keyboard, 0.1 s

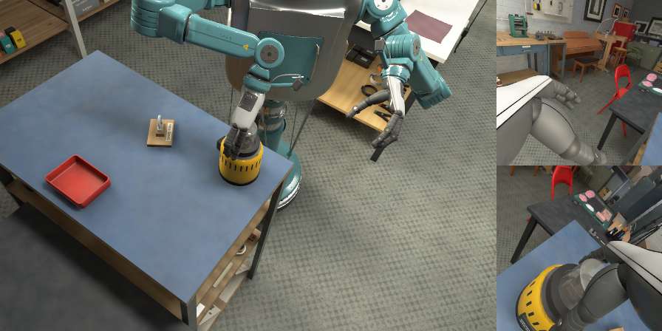R 65 719 613, 2 100 2, -51 3 -86, 96, tips 15 -13 123, 22 105 124, 4 106 126. L 348 638 606, -67 64 -37, -49 0 87, 84, tips 15 3 124, 21 -97 125, 4 -96 125. Base. Camera 851, 8 80 59, 99 -10 0

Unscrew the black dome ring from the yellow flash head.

R> e1
